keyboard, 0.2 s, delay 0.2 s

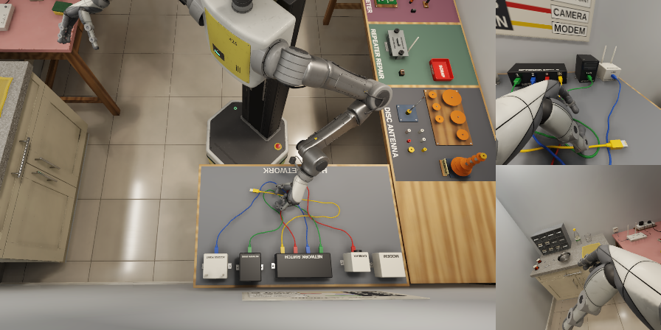R -554 841 727, -16 63 -76, -96 8 27, 104, tips 9 -10 133, 25 112 135, 7 113 135, -11 113 131. L 138 1219 284, -64 77 -1, -3 -1 100, 15, tips 16 -29 122, 18 -73 124, 7 -47 80, -11 -43 71. Base. Camera 1277, 2 94 33, 100 -2 0

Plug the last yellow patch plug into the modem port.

L> a8 f6 w7 e1
